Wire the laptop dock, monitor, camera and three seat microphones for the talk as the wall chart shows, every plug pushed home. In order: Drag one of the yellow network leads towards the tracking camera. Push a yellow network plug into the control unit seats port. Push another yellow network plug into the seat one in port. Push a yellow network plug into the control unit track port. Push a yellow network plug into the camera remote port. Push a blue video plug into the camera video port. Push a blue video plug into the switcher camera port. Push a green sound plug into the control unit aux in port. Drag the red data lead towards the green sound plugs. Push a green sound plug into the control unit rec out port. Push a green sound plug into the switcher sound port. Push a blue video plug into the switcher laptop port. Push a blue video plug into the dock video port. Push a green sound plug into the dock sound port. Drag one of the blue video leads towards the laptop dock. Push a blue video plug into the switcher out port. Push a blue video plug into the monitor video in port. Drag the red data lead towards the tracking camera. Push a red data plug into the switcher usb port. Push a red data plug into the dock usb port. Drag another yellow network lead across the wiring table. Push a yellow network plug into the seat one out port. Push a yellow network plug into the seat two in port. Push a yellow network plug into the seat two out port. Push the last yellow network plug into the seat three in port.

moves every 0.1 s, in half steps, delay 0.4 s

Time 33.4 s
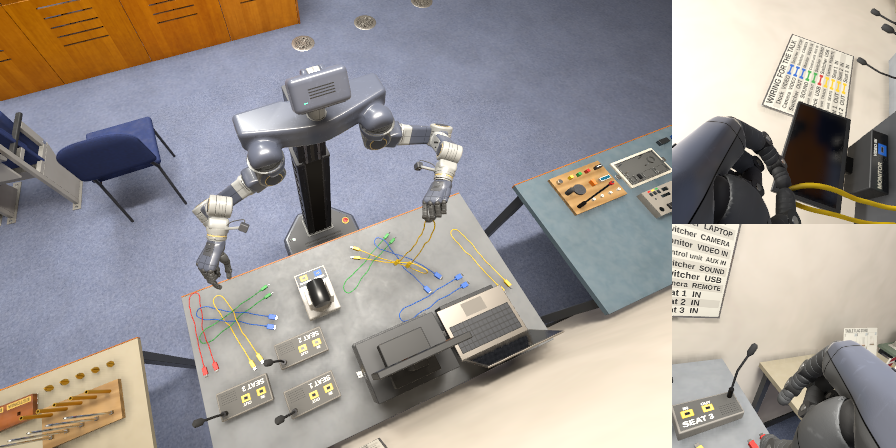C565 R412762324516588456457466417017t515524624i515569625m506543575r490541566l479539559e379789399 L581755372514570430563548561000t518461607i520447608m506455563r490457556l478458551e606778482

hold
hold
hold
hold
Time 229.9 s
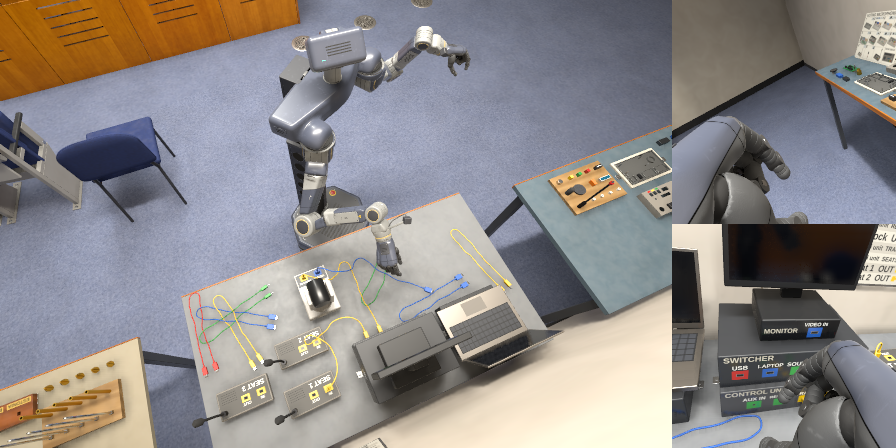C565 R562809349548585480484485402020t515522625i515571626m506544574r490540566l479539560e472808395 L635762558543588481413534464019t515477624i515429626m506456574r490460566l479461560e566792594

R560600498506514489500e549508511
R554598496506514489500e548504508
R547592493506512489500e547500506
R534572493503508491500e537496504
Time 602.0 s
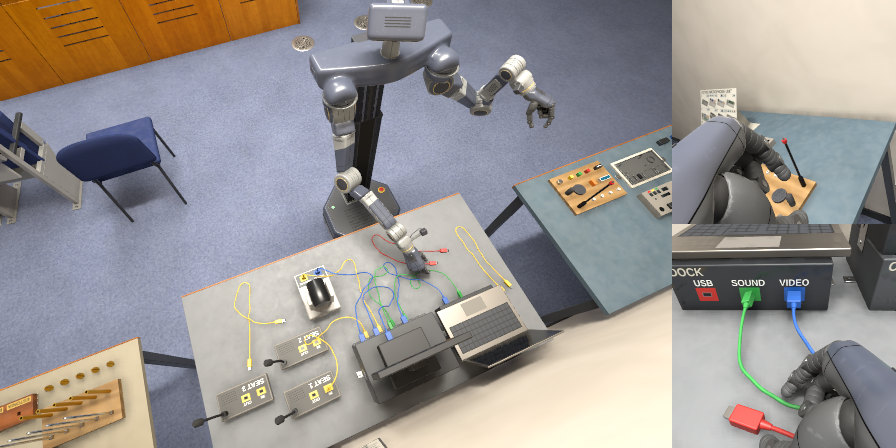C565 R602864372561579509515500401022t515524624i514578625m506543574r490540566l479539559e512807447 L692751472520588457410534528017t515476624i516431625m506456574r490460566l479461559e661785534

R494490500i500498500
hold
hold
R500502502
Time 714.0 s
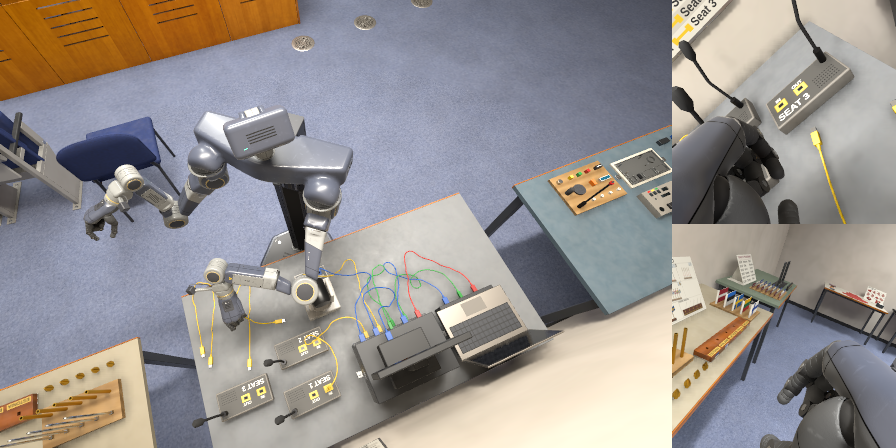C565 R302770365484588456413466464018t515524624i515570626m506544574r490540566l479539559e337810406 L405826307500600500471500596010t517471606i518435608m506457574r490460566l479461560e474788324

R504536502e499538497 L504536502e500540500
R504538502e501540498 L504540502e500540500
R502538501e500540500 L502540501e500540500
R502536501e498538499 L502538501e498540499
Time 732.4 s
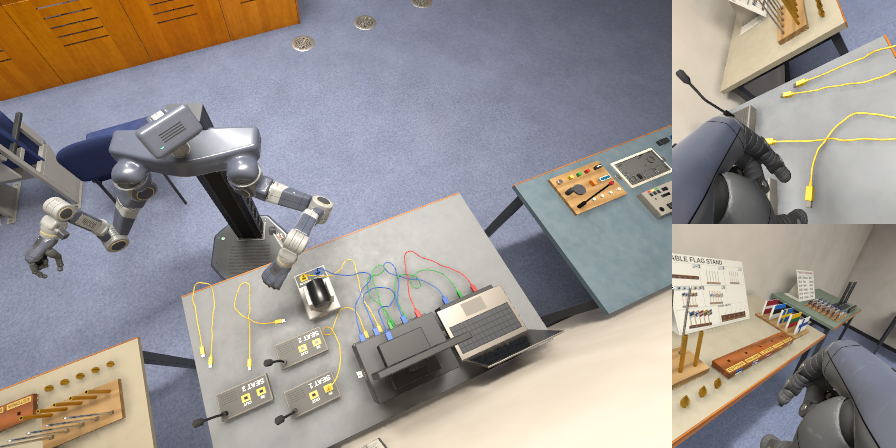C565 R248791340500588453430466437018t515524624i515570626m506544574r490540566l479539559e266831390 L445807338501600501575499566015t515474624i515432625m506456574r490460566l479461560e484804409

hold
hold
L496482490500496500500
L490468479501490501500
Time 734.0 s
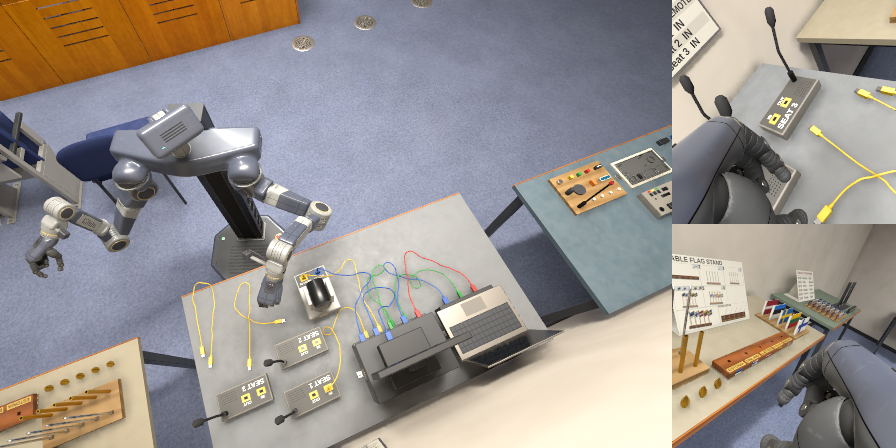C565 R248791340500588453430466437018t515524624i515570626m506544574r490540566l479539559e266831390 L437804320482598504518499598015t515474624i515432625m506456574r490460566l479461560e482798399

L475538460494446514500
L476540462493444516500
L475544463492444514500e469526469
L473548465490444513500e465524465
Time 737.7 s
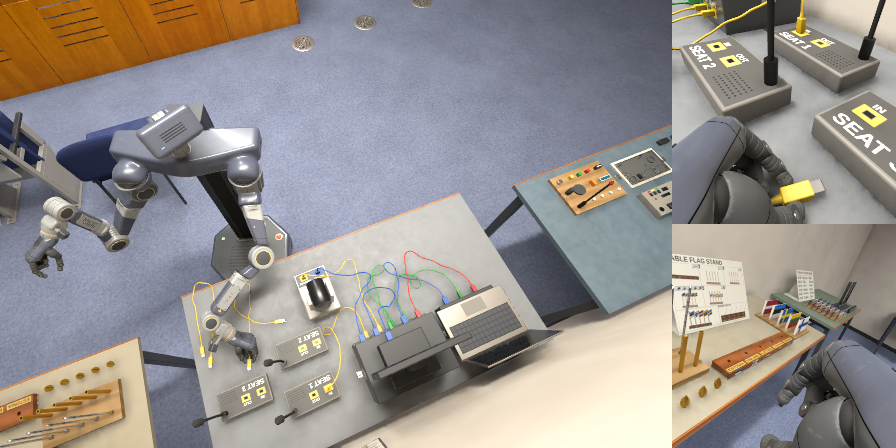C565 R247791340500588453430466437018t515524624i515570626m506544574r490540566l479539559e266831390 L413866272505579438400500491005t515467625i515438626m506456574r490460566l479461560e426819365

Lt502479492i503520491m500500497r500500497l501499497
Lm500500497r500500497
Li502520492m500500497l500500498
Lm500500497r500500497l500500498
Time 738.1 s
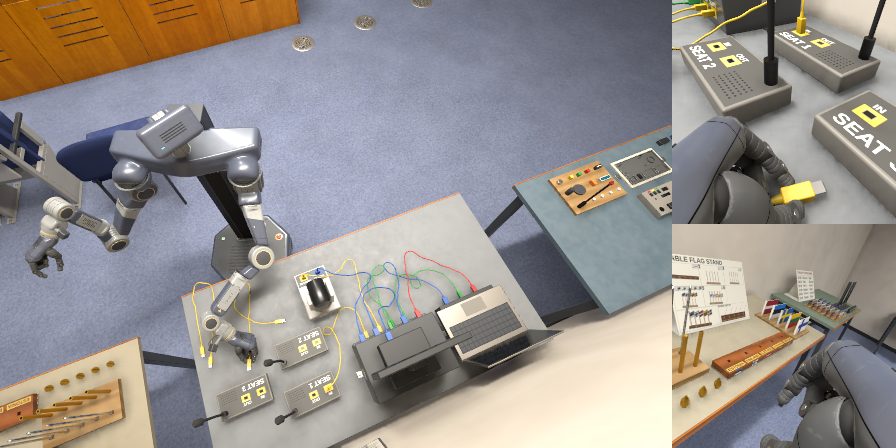C565 R247791340500588453430466437018t515524624i515570626m506544574r490540566l479539559e266831390 L413866272505579438400500491003t516466624i517440626m506456572r490460564l479461558e426819365

hold
Lt503480493m500500497r500499497l500499498
L503494503
L504474501500502500500
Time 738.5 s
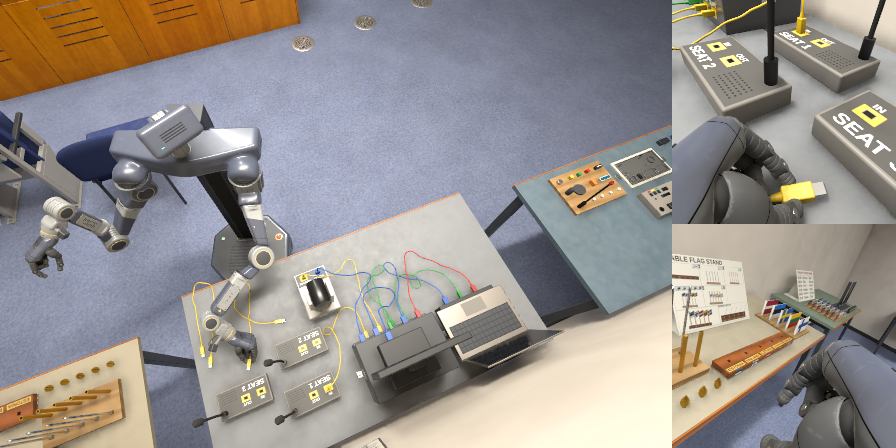C565 R247791340500588453430466437018t515524624i515570626m506544574r490540566l479539559e266831390 L413866272505579438400500491002t515465624i518440625m506456568r490460561l479460555e426819365

L508448503500506500500m500499498r500499499l500499498e527482496
L523424506499512501500e552480501
L540408508499516504500e572480510
L555402513497522506500m500500499r499499499
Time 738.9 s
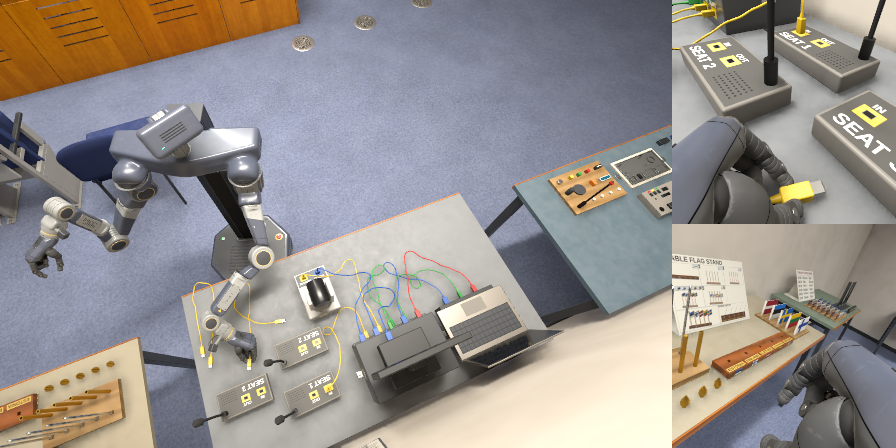C565 R247791340500588453430466437018t515524624i515570626m506544574r490540566l479539559e266831390 L413866272505579438400500491002t515465624i516440625m507456565r490459558l478459553e426819365

L566406518497528506500
L575412524497530506500
L582418531497530503500e593486557
L585426540499532501500e589488566
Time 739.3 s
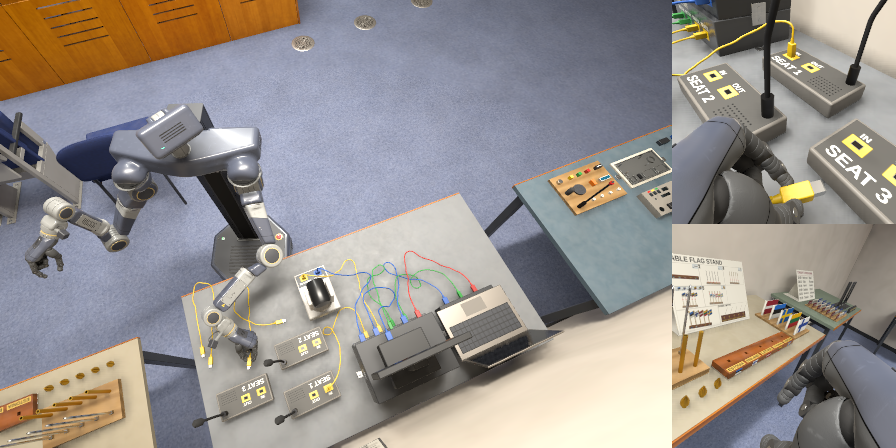C565 R247791340500588453430466437018t515524624i515570626m506544574r490540566l479539559e266831390 L417851272500578438400498499002t515465624i516440625m507455564r490458557l478458551e437816366

L585432545497534500500e582488573
L583436552499534499500
L581440561500532494500
L574446565501530493500
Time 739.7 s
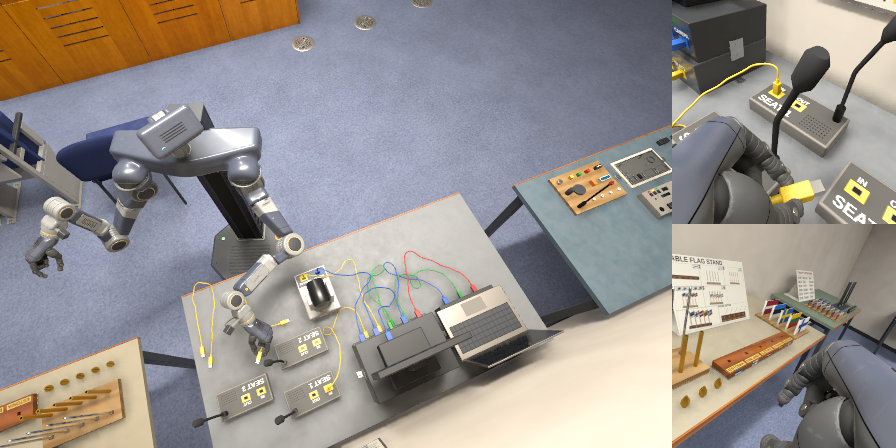C565 R248791340500588453430466437018t515524624i515570626m506544574r490540566l479539559e266831390 L432832277484577438402495520002t515465624i516440625m507455563r490458556l478458551e458813376

L564450564501528493500
L545456548501520496500e530484549
L525464531500512497500e520478525
L510480516
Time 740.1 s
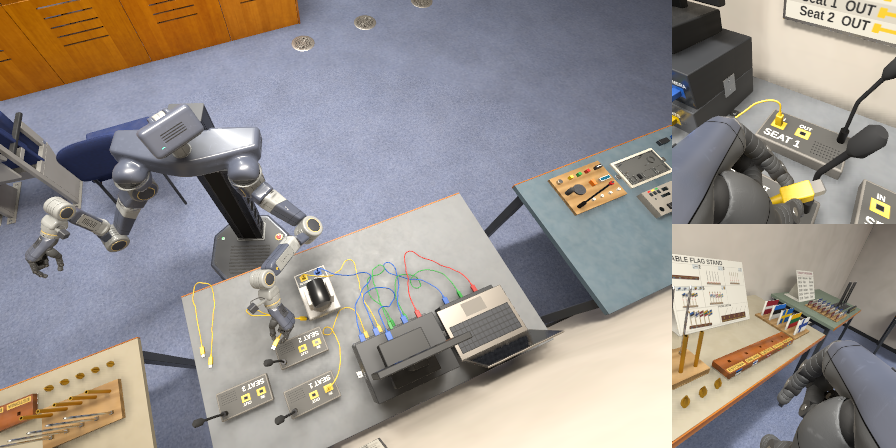C565 R248791341500588453430466437018t515524624i515570626m506544574r490540566l479539559e266831390 L450818288470577443410497544002t515465624i516440625m507455563r490458556l478458551e474811393

hold
hold
hold
hold
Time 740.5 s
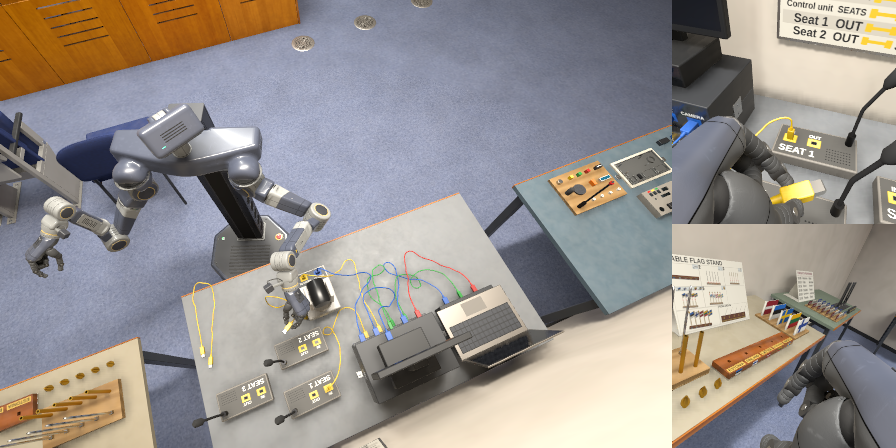C565 R248791341500588453430466437018t515524624i515570626m506544574r490540566l479539559e266831390 L460808299465578449418500557002t515465624i516440625m507455563r490458556l478458551e481809404

B500503498
B501511494
B503521488
B505532481
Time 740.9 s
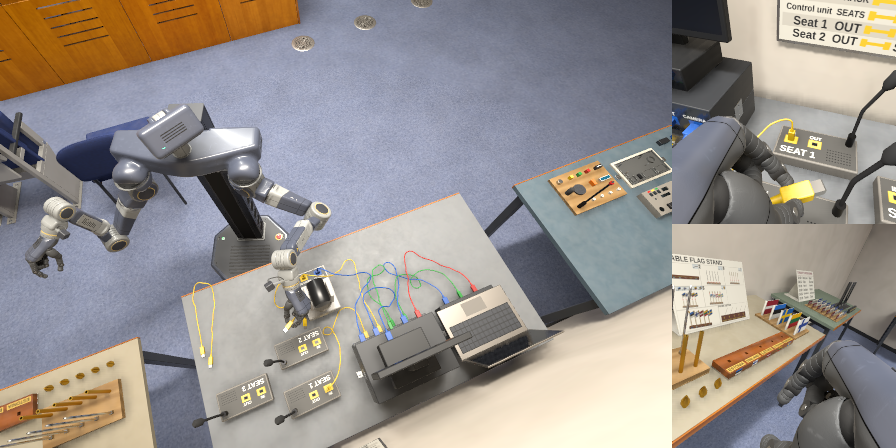C565 R248791340500588453430466437018t515524624i515570626m506544574r490540566l479539559e266831390 L460808299465578449418500557002t515465624i516440625m507455563r490458556l478458551e481808405

L511502500501500501500 B506541476
L507502501 B507549471
B508555467
B509561464
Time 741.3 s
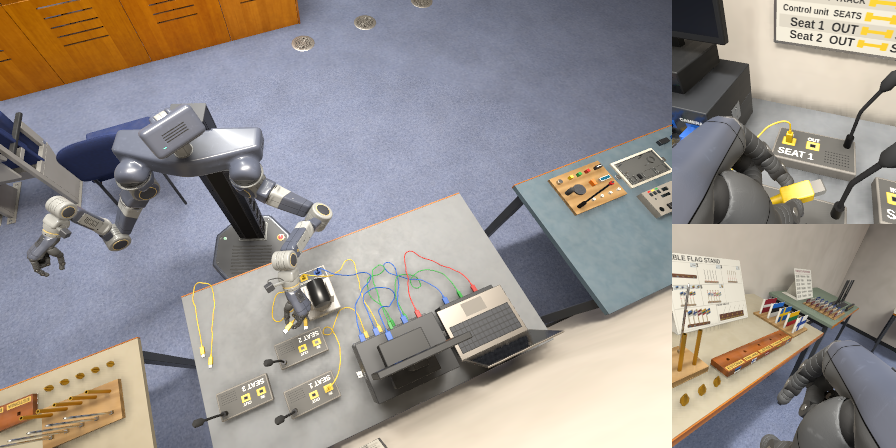C565 R249792342499588453429467438018t515524624i515570626m506544574r490540566l479539559e269831391 L461807298464579450419501559002t515465624i516440625m507455563r490458556l478458551e485808402

Lt504480492r500499499 B510564463
B511565462
L503500500 B511564462
B510563462
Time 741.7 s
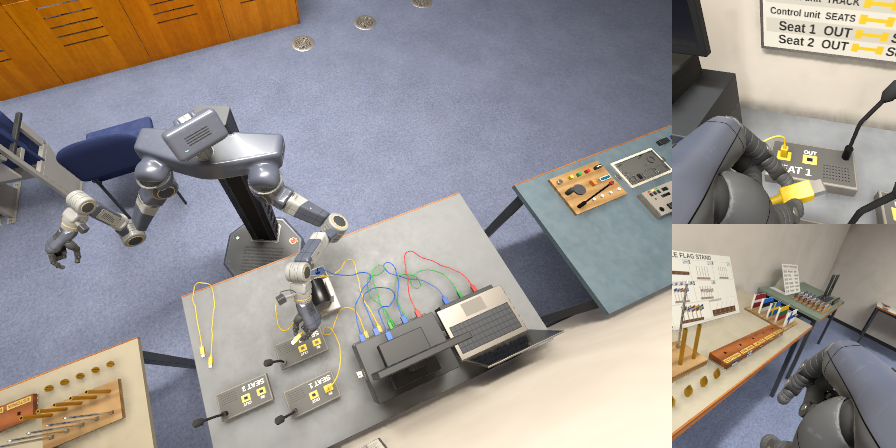C565 R262791350495588454424466444018t515524624i515570626m506544574r490540566l479539559e285831397 L469808287460579453424500565002t515465624i516440625m507455563r490458556l478458551e501808389

B509559465
Lt501481493 B508554468
B507546472
B505538477
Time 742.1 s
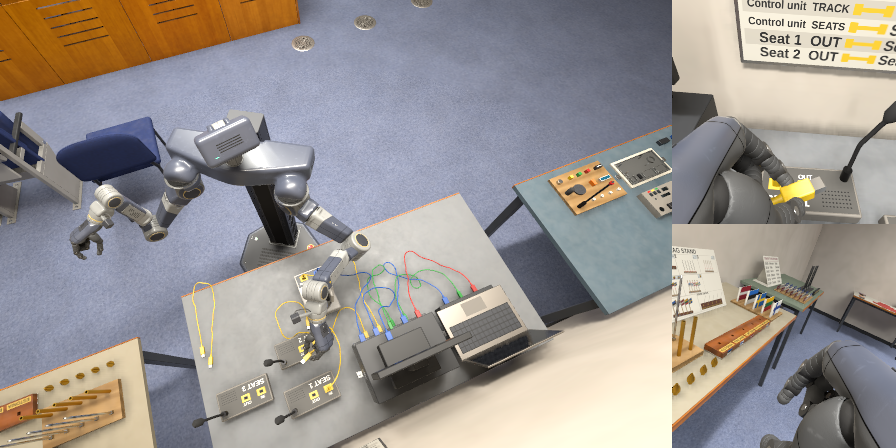C565 R280791357489588454418466453018t515524624i515570626m506544574r490540566l479539559e308831402 L479808271454579458432500574002t517465624i516440625m507455563r490457556l478458551e521808369

B504529483
B503520489
B501509495
hold
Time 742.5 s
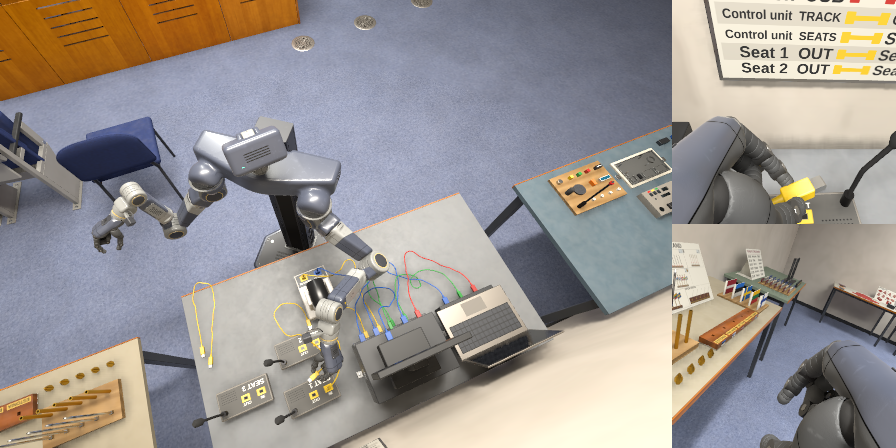C565 R296791363485588456414466462018t515524624i515570626m506544574r490540566l479539559e328831404 L485808257450579463440499580002t518465624i516440625m507455563r490457556l478458551e537808350

Lt500481493i504521492
hold
hold
hold
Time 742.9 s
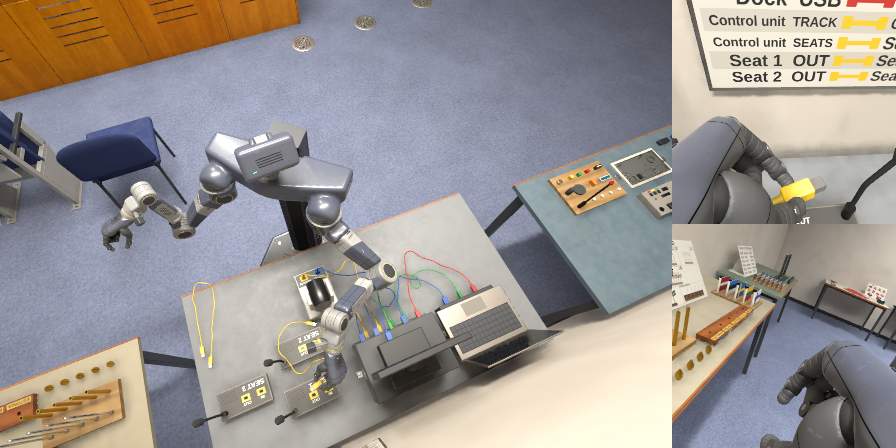C565 R302791364483588456413466465018t515524624i515570626m506544574r490540566l479539559e335831404 L487808251449579465443499582002t517465624i516440625m507455563r490457556l478458551e542808343

hold
hold
hold
hold
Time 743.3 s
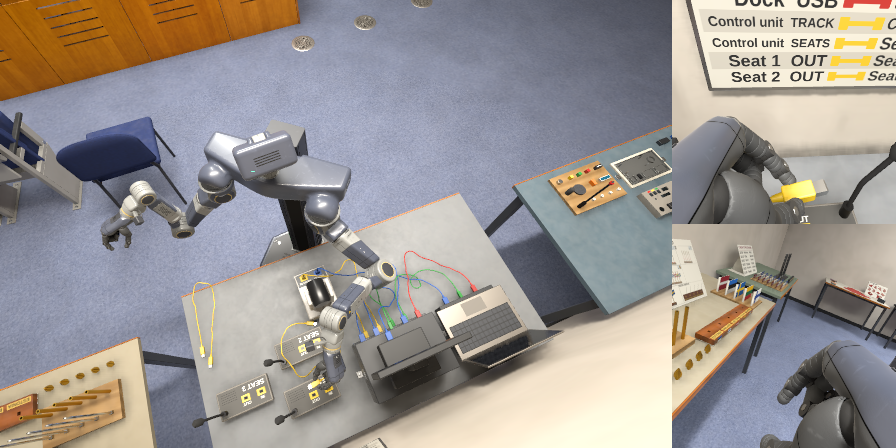C565 R301791365483588456413466465018t515524624i515570626m506544574r490540566l479539559e335831404 L486808252449579465443500582002t516465624i518440626m507455563r490457556l478458551e542808343

L499492502502508496500
L500486500503518493500t504481493
L501486498505522489500
L501490498506522487500
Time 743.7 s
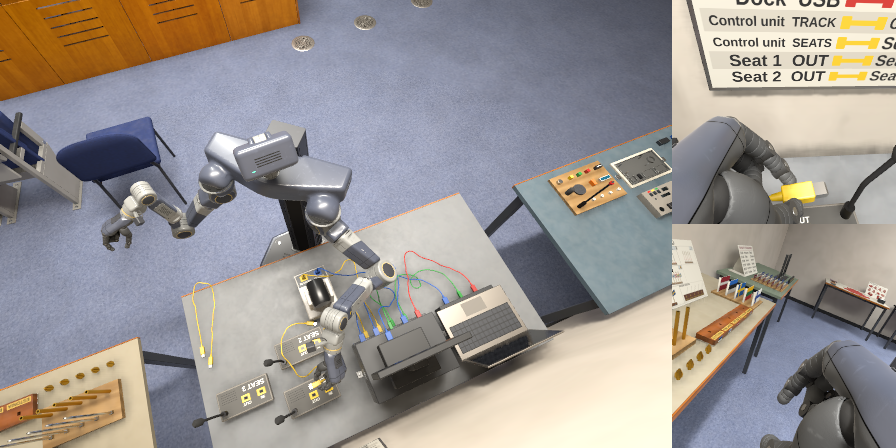C565 R301791364483588456413466465018t515524624i515570626m506544574r490540566l479539559e335831404 L486808252449579465443500582002t515465624i518440626m507455563r490457556l478458551e542808343

L499496497507520485500
L497500497508520484500
L497502497508520484500
L496502498505520485500
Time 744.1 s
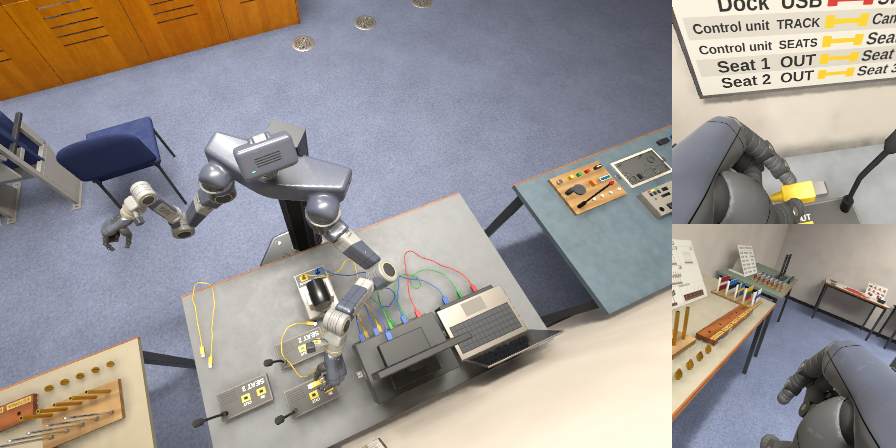C565 R301791364483588456413466465018t515524624i515570626m506544574r490540566l479539559e335831404 L486806252450582472452500588002t516465624i518440626m507455563r490457556l478458551e543805342

L496504498505518485500
L498506499503518484500
L496506498503520484500t505481493e494480489
L495508496503520484500
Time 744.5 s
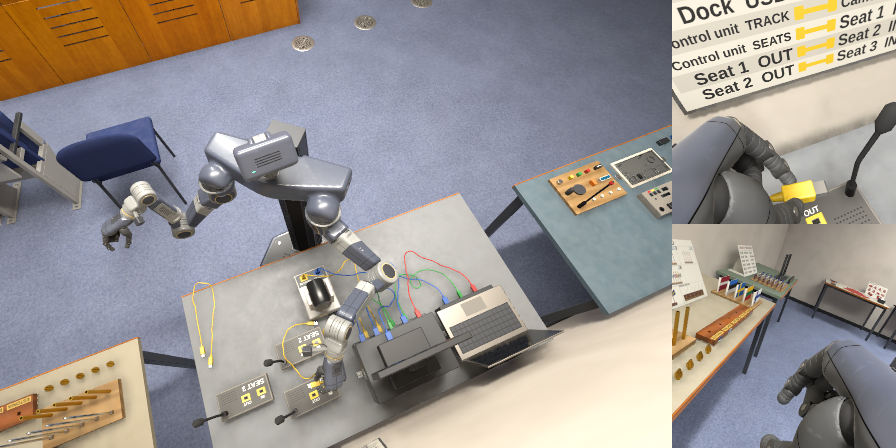C565 R301791364483588456413466465018t515524624i515570626m506544574r490540566l479539559e335831404 L486807251457589486468500595002t516465624i518440626m507455563r490457556l478458551e541799338

L495510496501520483500
L495510497502522481500
L493512497501524478500
L493516497500526476500
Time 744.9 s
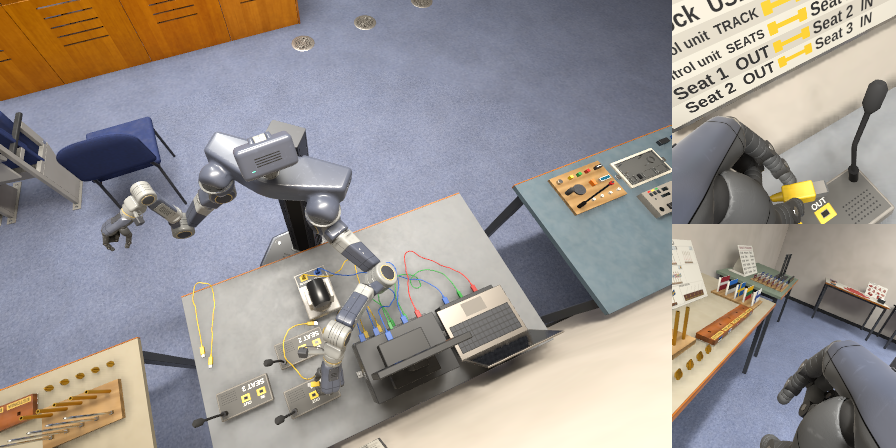C565 R301791364483588456413466465018t515524624i515570626m506544574r490540566l479539559e335831404 L485808250467594494482500598002t517465624i518440626m507455563r490457556l478458551e540795336

L493520497499528473500
L491522496495532472500
L490528493493536468500e491492491
L487534494492540465500e491492491
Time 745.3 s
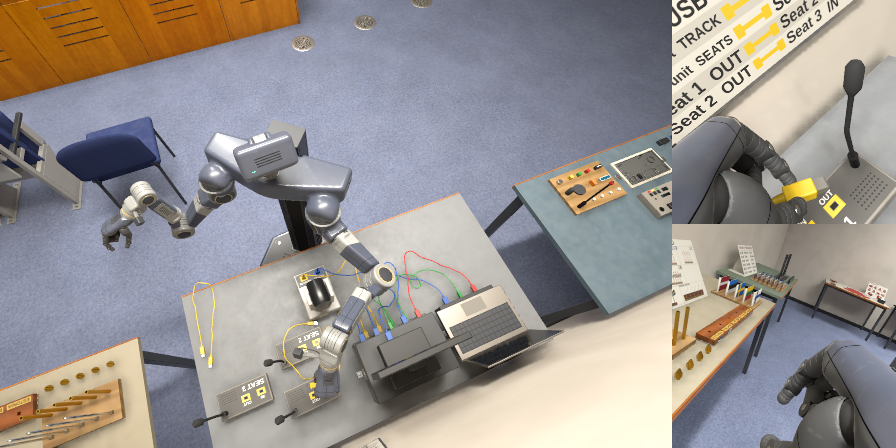C565 R301791364483588456413466465018t515524624i515570626m506544574r490540566l479539559e335831404 L485811250479598499497500600002t519465624i518440626m507455563r490457556l478458551e538794334

L486536496488540464500
L488538497485542465500
L488540497483542466500
L488542497480542467500
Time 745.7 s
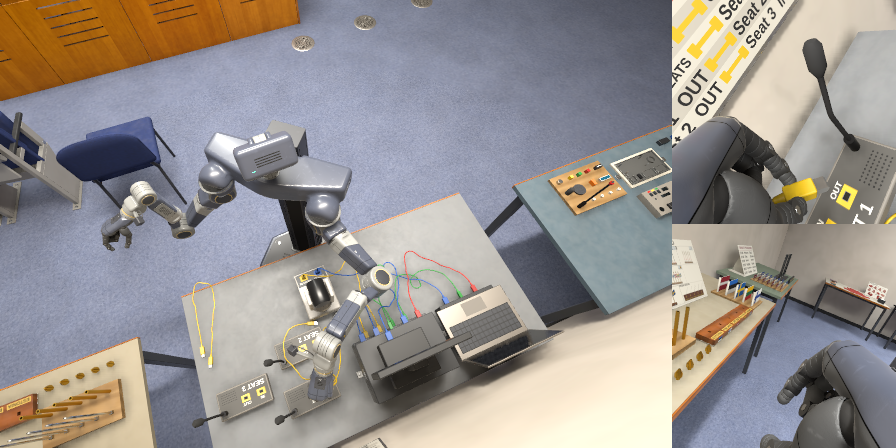C565 R301791364483588456413466465018t515524624i515570626m506544574r490540566l479539559e335831404 L484817248501600499521501598002t519465624i518440626m507455563r490457556l478458551e536792332

L490544498475542469500
L492546498474542470500e514524517
L491548500471542471500e520526524
L491550500470542475500e520534529
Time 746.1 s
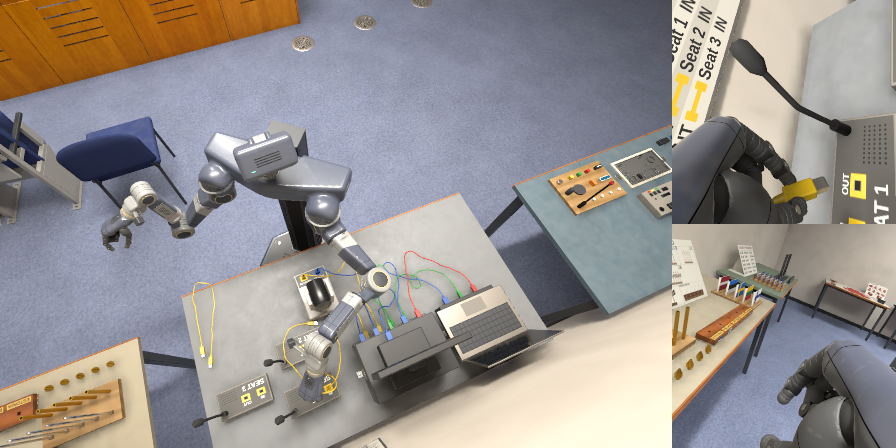C565 R301791364483588456413466465018t515524624i515570626m506544574r490540566l479539559e335831404 L482825246525596485550500586002t519465624i518440626m507455563r490457556l478458551e535793331

L496552500468540479500e520538533
L497550501469538481500e519538535
L499544502475528486500
L499534502482518492500
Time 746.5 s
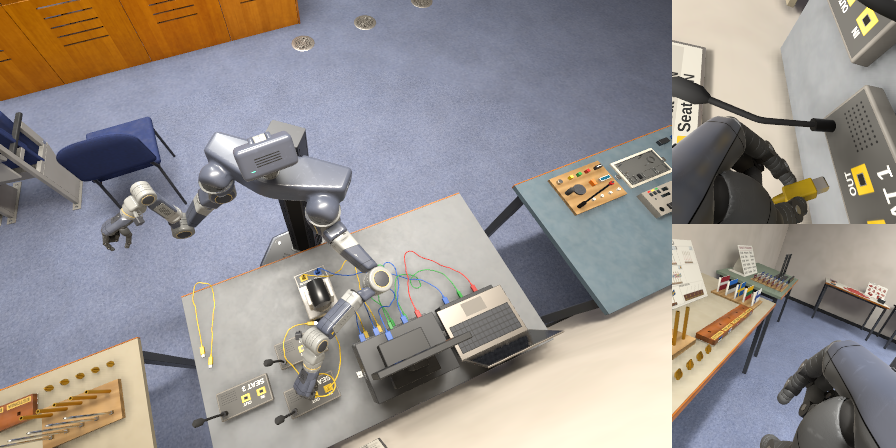C565 R301791364483588456413466465018t515524624i515570626m506544574r490540566l479539559e335831404 L480835244537582457575501566002t519465624i518440626m507455563r490457556l478458551e538799335

L499520502491510496500
L501506503t501481493i501521491
hold
hold
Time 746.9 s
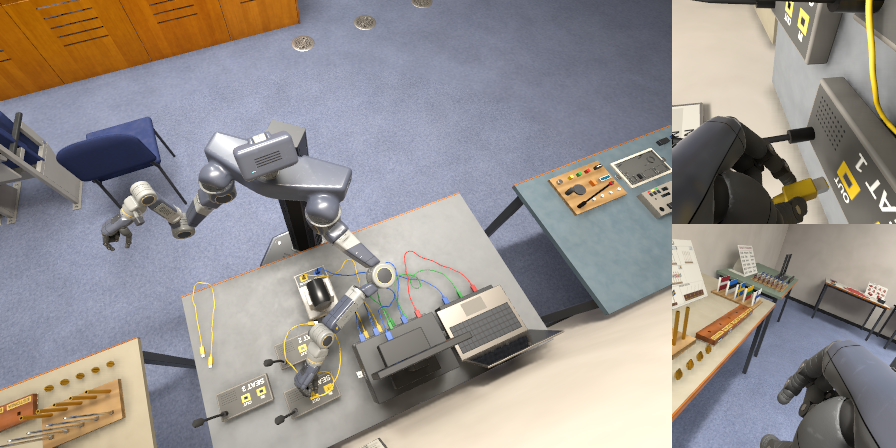C565 R301791364483588456413466465018t515524624i515570626m506544574r490540566l479539559e335831404 L479846243532564430591501542002t519465624i518440626m507455563r490457556l478458551e542809343

hold
hold
L499498502
L498498504
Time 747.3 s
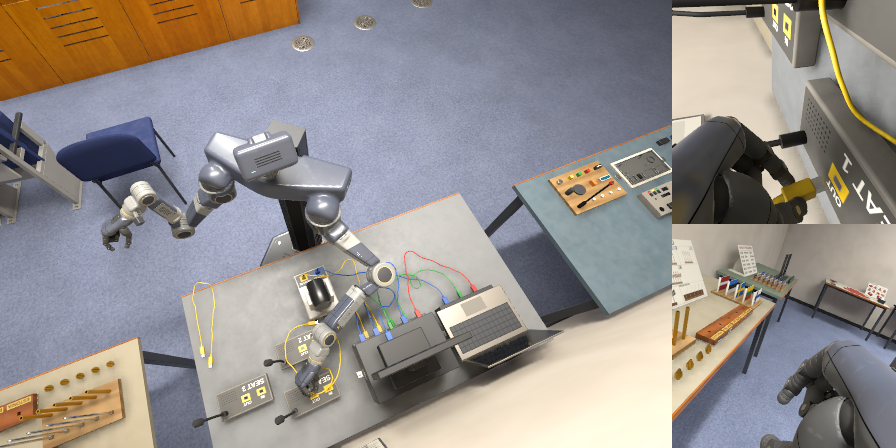C565 R301791364483588456413466465018t515524624i515570626m506544574r490540566l479539559e335831404 L479848243531561427592500539002t519465624i516440625m507455563r490457556l478458551e542809344

Lt500481493
L499498502
hold
hold
L501502503501504494500t499481493
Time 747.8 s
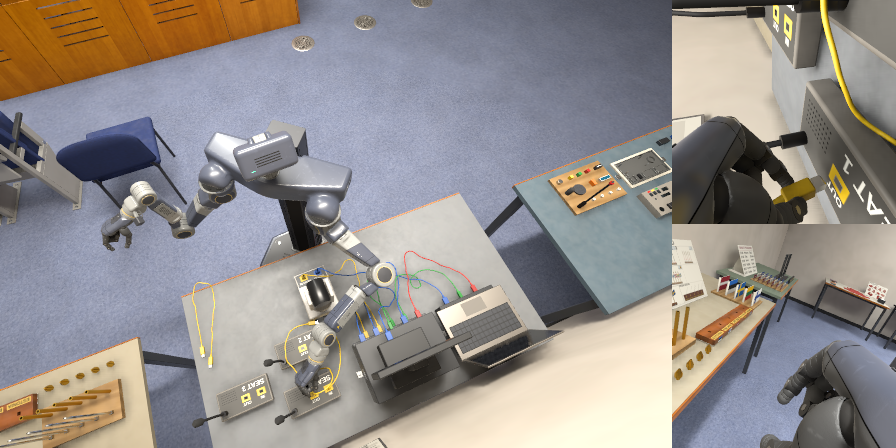C565 R301791364483588456413466465018t515524624i515570626m506544574r490540566l479539559e335831404 L478847243531562428592501540002t519465624i516441625m507455563r490457556l478458551e542809344

L502506501501510487500
L502506501501510487500
L504508502501508489500
L502506501501508489500
L501506503500508491500
